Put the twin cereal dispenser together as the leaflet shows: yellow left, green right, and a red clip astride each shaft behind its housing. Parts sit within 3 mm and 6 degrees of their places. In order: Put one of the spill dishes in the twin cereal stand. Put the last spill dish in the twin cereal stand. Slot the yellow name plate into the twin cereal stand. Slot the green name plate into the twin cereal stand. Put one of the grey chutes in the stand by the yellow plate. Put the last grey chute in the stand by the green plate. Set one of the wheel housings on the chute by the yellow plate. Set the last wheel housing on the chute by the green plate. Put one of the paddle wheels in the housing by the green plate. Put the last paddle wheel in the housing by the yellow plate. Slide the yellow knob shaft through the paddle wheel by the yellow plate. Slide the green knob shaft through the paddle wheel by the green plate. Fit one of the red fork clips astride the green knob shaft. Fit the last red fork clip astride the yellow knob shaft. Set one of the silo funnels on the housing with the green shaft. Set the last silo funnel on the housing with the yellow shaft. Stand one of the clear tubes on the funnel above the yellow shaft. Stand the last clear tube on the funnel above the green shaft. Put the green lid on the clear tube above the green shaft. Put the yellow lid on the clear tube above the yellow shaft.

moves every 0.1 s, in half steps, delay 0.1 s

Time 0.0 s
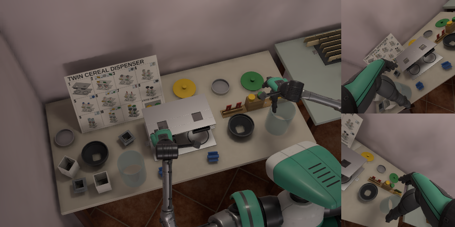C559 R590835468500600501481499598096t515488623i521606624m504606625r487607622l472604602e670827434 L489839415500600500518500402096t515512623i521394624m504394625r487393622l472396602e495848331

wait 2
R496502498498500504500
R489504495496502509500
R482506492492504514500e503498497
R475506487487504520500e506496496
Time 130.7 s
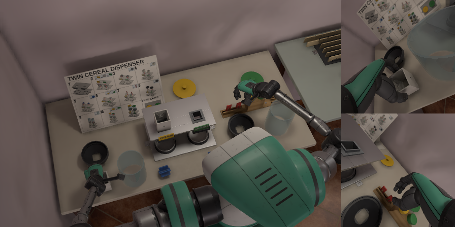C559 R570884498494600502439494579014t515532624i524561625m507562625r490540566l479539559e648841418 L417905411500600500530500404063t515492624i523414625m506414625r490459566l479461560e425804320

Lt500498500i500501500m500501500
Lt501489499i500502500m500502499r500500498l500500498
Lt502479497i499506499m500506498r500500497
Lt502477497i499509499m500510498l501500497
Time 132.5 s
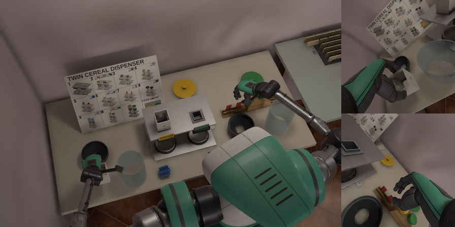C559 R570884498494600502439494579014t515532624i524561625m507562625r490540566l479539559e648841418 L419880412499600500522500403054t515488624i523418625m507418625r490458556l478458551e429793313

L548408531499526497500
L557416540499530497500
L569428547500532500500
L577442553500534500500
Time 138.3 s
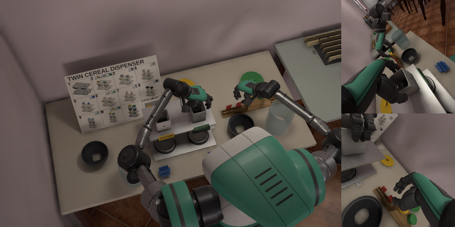C559 R570884498494600502439494579014t515532624i524561625m507562625r490540566l479539559e648841418 L521869477499600501403500474071t515496624i524410625m507410625r490460562l478460556e458835400

Lr500500502l500500502
Lr500500502
hold
L500488500r500500502l501500501
L500476500
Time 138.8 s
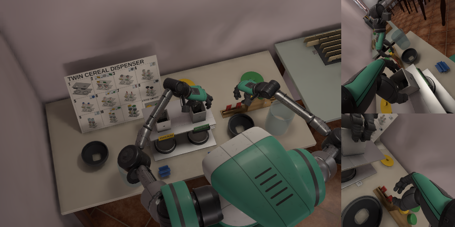C559 R570884498494600502439494579014t515532624i524561625m507562625r490540566l479539559e648841418 L521869477499600501403500474071t515496624i524410625m507410625r490460565l478460559e458835400

L501466498l500501501
L501462498
L502460494501494498500
L506458487502488496500t500498500i500502500m500501500
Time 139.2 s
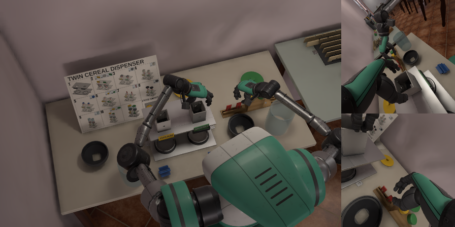C559 R570884498494600502439494579014t515532624i524561625m507562625r490540566l479539559e648841418 L522862477499600502403500474071t515496624i524410625m507410625r490460566l478461560e458833401

L509464478503478493500t500493500i500508500m500507500
L513478471504470491500t500488500i500513500m500512500
L514494467506466492500t500488500i500513500m500512500
L512500468506464492500t500489500i500512500m500512500
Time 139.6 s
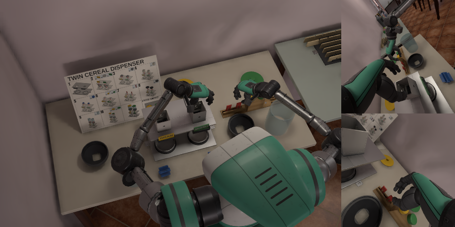C559 R570884498494600502439494579014t515532624i524561625m507562625r490540566l479539559e648841418 L524856472504600504410506457053t515488624i524420625m507419625r490460566l478461560e453833398

L511506470504464491500t500490500i500512500m500512500
L513512471504464491500t500491500i500511500m500512500
L513518469506464492500t500490500i500505500m500507500
L513522464508466492500t500492500i500505500m500505500
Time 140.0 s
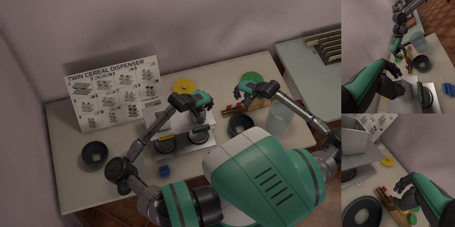C559 R570884498494600502439494579014t515532624i524561625m507562625r490540566l479539559e648841418 L527857465509599510425513435026t515476624i524435625m507434625r490460566l478461560e447838390

L514528462508466492500t500496500e485524465
L517538461508464492500i500501500m500501500
L520548459509464493500t501493498i499504499m499504499r500500499l501500499
L522554455511464496500t500499500i500501500m500501500r499500500l501500500
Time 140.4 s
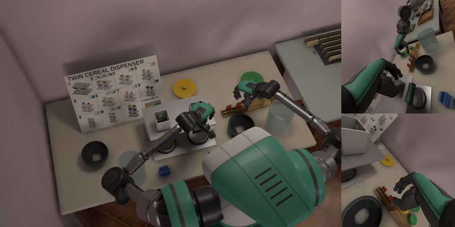C559 R570884498494600502439494579014t515532624i524561625m507562625r490540566l479539559e648841418 L530864458511598519445521419018t515470624i524437625m507437625r490460566l478461560e444843382

L522560453511464496500t501493498i500504499m500503499r500500499l500500499
L522564453511464496500t500502501i501498501m500499501r500500501l500500501
L522566455512464498500
L521564457512464498500
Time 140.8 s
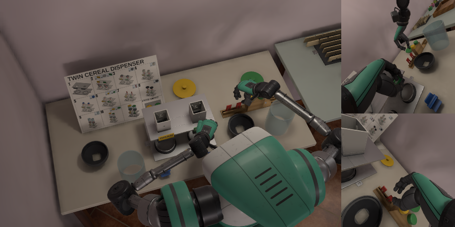C559 R570884498494600502439494579014t515532624i524561625m507562625r490540566l479539559e648841418 L535877448508596528470529409012t516466624i524439625m506439625r490460566l479461560e448856374

L520560459512466498500m500499500e543550462
L516556463513466499500e544544464
L511554470513466499500r500500499l500500499e543540466
L508554477512470498500e539534469
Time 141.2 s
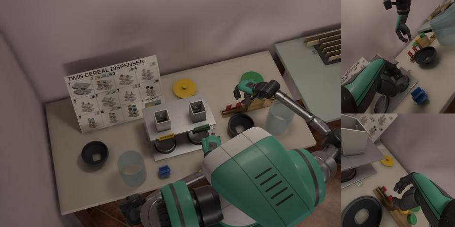C559 R570884498494600502439494579014t515532624i524561625m507562625r490540566l479539559e648841418 L538890440501593538494538407016t515468625i524438626m506438625r490460567l479461560e457867365

L504550486509480499500e527522477
L501544494504488500500e515512485
L501530498
L500512500
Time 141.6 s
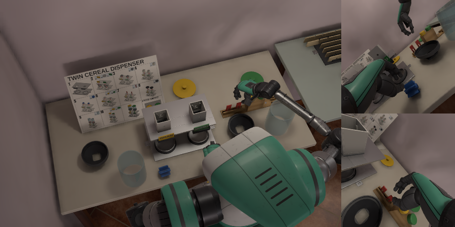C559 R570884498494600502439494579014t515532624i524561625m507562625r490540566l479539559e648841418 L539900438497591542508542410016t515468625i524438626m506438625r490460566l478461559e463872360

hold
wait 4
L497500501
hold
hold
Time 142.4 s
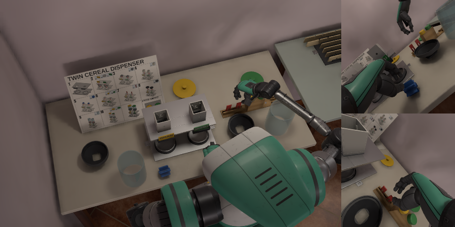C559 R570884498494600502439494579014t515532624i524561625m507562625r490540566l479539559e648841418 L539901438497591542507542410016t515468625i524438626m506438625r490460566l478461559e463872359

L502516501
L504532502502500501500
L504538500
L503534499
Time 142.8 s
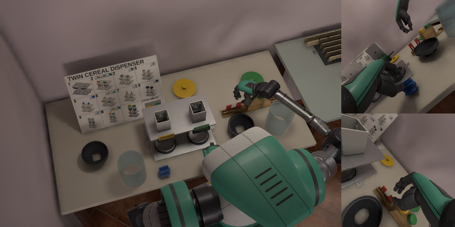C559 R570884498494600502439494579014t515532624i524561625m507562625r490540566l479539559e648841418 L539904438496591542507542410016t515468625i524438626m506438625r490460566l478461559e464873359

L501528498
L500522500
L500512500
hold
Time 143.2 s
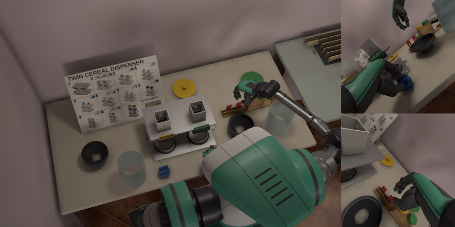C559 R570884498494600502439494579014t515532624i524561625m507562625r490540566l479539559e648841418 L539911438496590543507543410016t515468625i524438626m506438625r490460566l478461559e465873358

hold
Lt500497500i500504500m500503500
Lt500494500i500507500m500505500
Lm500505500
Lt500495500i499507500m500505500
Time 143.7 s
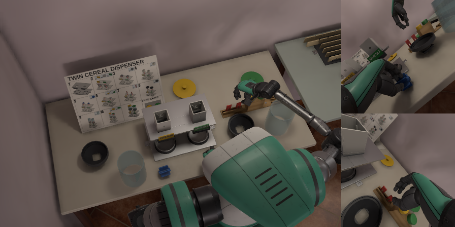C559 R570884498494600502439494579014t515532624i524561625m507562625r490540566l479539559e648841418 L539911438496590543507543410010t515466625i524441626m506440625r490460566l478461559e465873358

Lt500495500i499506500m500505500
Lt499495500i500505499m500505500
Lt500498499m500501499
Lt501490496i498507497m500503497r500500499l500500499
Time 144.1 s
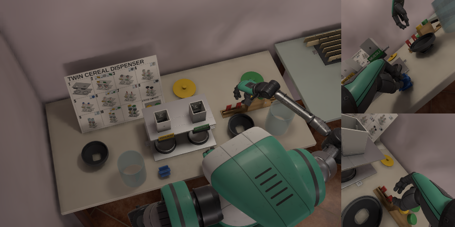C559 R570884498494600502439494579014t515532624i524561625m507562625r490540566l479539559e648841418 L539911438496590543507543410000t515462625i524446627m506446626r490460566l478461559e465873358

Lt502481492i497510496m499507495r500500497l501500497
Lt503476490i497512495m499510495
Lt503478490i497512495r500500497l501499497
Lr500500497l501499497
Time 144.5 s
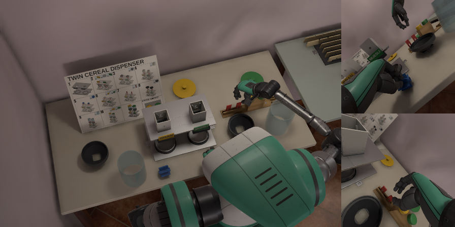C559 R570884498494600502439494579014t515532624i524561625m507562625r490540566l479539559e648841418 L539911438496590543507543410000t515460624i524448626m506446624r490460563l479461557e465873358

hold
Lr500500497l500500498
hold
L500496500r500499497l500500498
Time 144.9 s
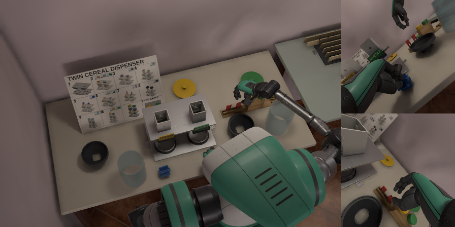C559 R570884498494600502439494579014t515532624i524561625m507562625r490540566l479539559e648841418 L539911438496590543507543410000t515460624i524448626m506446625r490460560l479460554e465873358

L500482500
L500462500e491494511
L497442501496508500500r499499499l500499499
L493432506491520501500
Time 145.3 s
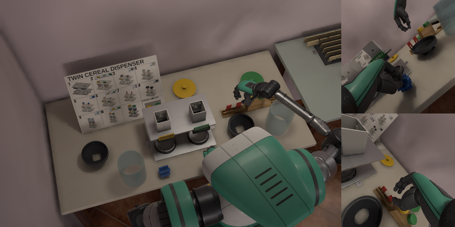C559 R570884498494600502439494579014t515532624i524561625m507562625r490540566l479539559e648841418 L539906438497591542507542410000t515459624i524448626m506446625r490459557l479460552e464873358

L488428512489528500500
L485428520489532500500t504479491i496513495r500499499l500499499
L482422527488534502500e448448541
L481416535488534502500e448440550
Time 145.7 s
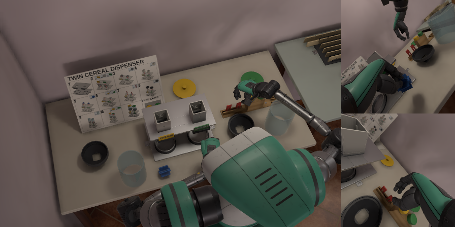C559 R570884498494600502439494579014t515532624i524561625m507562625r490540566l479539559e648841418 L537891441504594535487535407000t515459624i523448626m506446625r490458556l478459551e455867363

L480410541488534502500e456434553
L481406544488534502500
L480406546489534504500
L479412548489534504500
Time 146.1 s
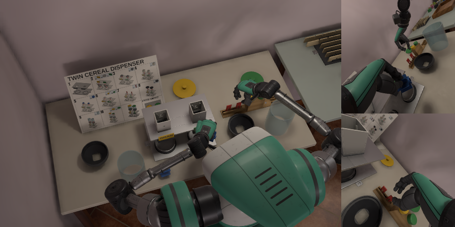C559 R570884498494600502439494579014t515532624i524561625m507562625r490540566l479539559e648841418 L533871449510596526463528411000t515459624i523448626m506446625r490458556l478458551e446853374

L482418547489536504500
L483428545489536506500
L486440544489534506500
L486452542491534507500
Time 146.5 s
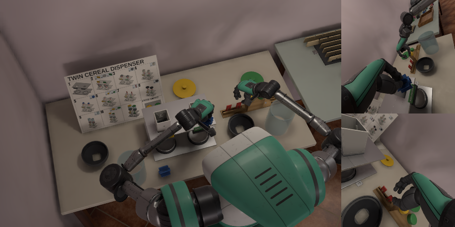C559 R570884498494600502439494579014t515532624i524561625m507562625r490540566l479539559e648841418 L529855459510598516440519423000t515459624i523448626m506446625r490458556l478458551e443840384

L487464540492536508500
L486474538492536508500
L488482534494534508500
L488488532494534508500
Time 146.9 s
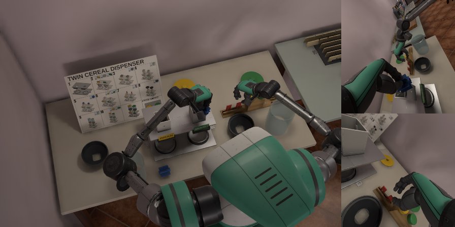C559 R570884498494600502439494579014t515532624i524561625m507562625r490540566l479539559e648841418 L526848467508599508421511440000t515459624i523448626m506446625r490458556l478458551e446832392

L488496532494534508500
L488502532496534509500
L490514528497532507500
L492524523498528506500
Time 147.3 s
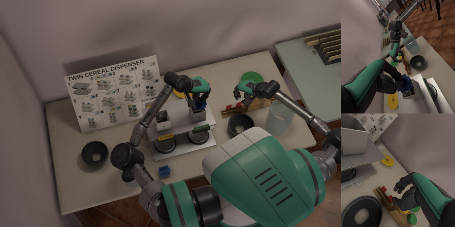C559 R570884498494600502439494579014t515532624i524561625m507562625r490540566l479539559e648841418 L523848474502600503408503462000t515459624i523448626m506446625r490458556l478458551e453828400

L494532515498520506500
L495534507498510504500
L497522503
L500508500
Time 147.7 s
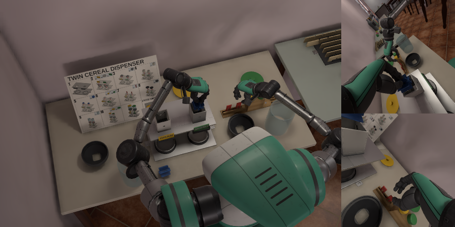C559 R570884498494600502439494579014t515532624i524561625m507562625r490540566l479539559e648841418 L522855477500600500404500473000t515459624i523448626m506446625r490458556l478458551e458828403

hold
hold
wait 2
L498500499499500497500
L496502500498498490500
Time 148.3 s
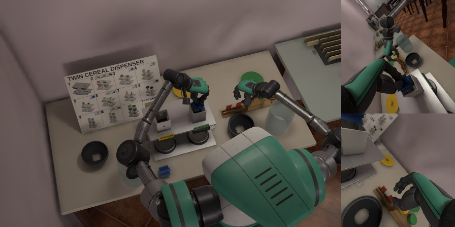C559 R570884498494600502439494579014t515532624i524561625m507562625r490540566l479539559e648841418 L522855477500600501404500473000t515459624i523448626m506446625r490458556l478458551e458829403

L493502501496498485500
L493502501496496485500
L496504500496496485500
L496504500496496483500
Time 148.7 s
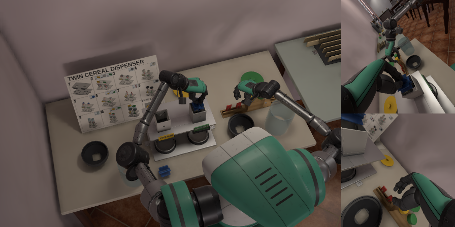C559 R570884498494600502439494579014t515532624i524561625m507562625r490540566l479539559e648841418 L521855477508600498404508471000t515459624i523448626m506446625r490458556l478458551e457831402

L493504501496496483500e493510491
L493506501496496485500
L494504499496498485500
L496506500496498485500
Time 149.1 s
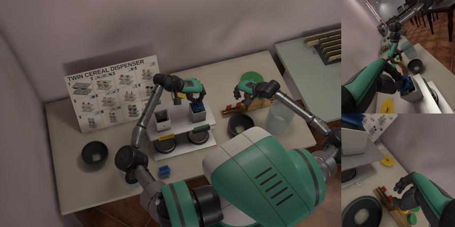C559 R570884498494600502439494579014t515532624i524561625m507562625r490540566l479539559e648841418 L521856477520598496407518468000t515459624i523448626m506446625r490458556l478458551e456833400

L497506501497498488500
L500508500
L500508500
L498506504
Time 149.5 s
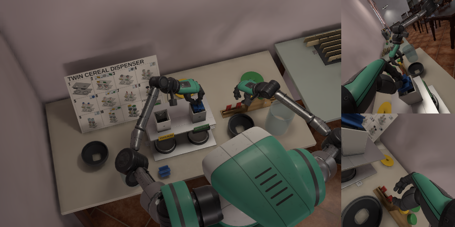C559 R570884498494600502439494579014t515532624i524561625m507562625r490540566l479539559e648841418 L520858477529596494409525467000t515459624i523448626m506446625r490458556l478458551e456836398

L498506504
L499506502502500501500
L500506500506500502500
L502506496507500503500
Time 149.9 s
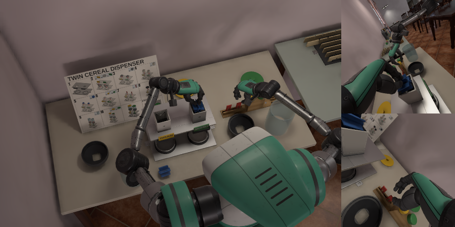C559 R570884498494600502439494579014t515532624i524561625m507562625r490540566l479539559e648841418 L520859478528596494409525467000t515459624i523448626m506446625r490458556l478458551e457837398

L502506494510500502500t503480492i498514494r500499500
L501508494514500504500
L501510492514500504500
L501510492512500503500t503479491i496510495
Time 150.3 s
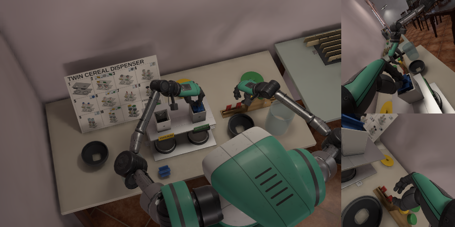C559 R570884498494600502439494579014t515532624i524561625m507562625r490540566l479539559e648841418 L520861477526597501408525469000t515460624i525449626m506446625r490457556l478458551e455838396

L501510494510500502500
L502510496
L501510498
L500512500
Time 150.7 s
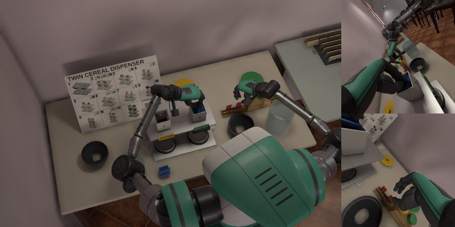C559 R570884498494600502439494579014t515532624i524561625m507562625r490540566l479539559e648841418 L520863476525597508408526470000t515460624i525449625m506446625r490457556l478458551e453840393

L500514500
L502514501t504478491i496511496
L501496498
hold
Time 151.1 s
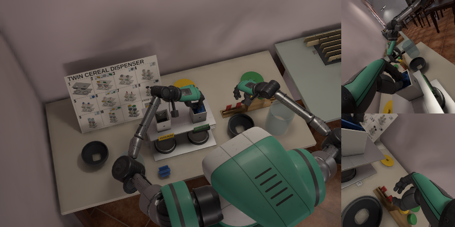C559 R570884498494600502439494579014t515532624i524561625m507562625r490540566l479539559e648841418 L520865477525596508408526470000t515460624i525449625m506446625r490457556l478458551e453841393

hold
hold
hold
Lt505478491i496512495
L502504501
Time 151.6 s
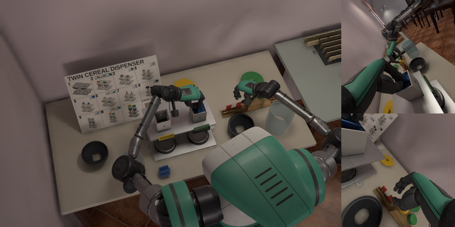C559 R570884498494600502439494579014t515532624i524561625m507562625r490540566l479539559e648841418 L520864476525597508408526470000t515460624i525449626m506446625r490457556l478458551e453841393

L502508501
L503512499501500503500
L500498500500500500500
hold
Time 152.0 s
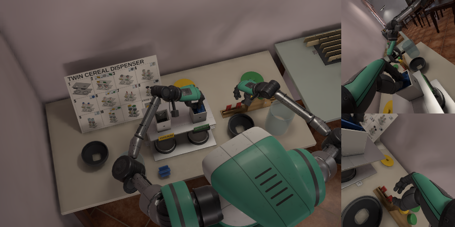C559 R570884498494600502439494579014t515532624i524561625m507562625r490540566l479539559e648841418 L520865477524597509408526470000t515461624i525449626m506447625r490457556l478458551e453841393

L502500501500500500500
hold
L501500498
hold
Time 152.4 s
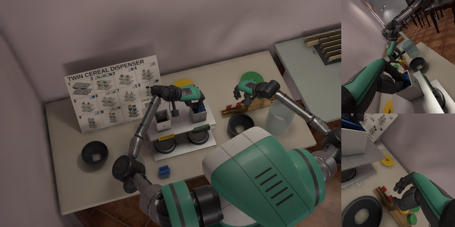C559 R570884498494600502439494579014t515532624i524561625m507562625r490540566l479539559e648841418 L520864477525597508408526470000t515461624i525449626m506447625r490457556l478458551e453841393

L501498498
L500486500
L500476500
L502470501i495513494m500508496
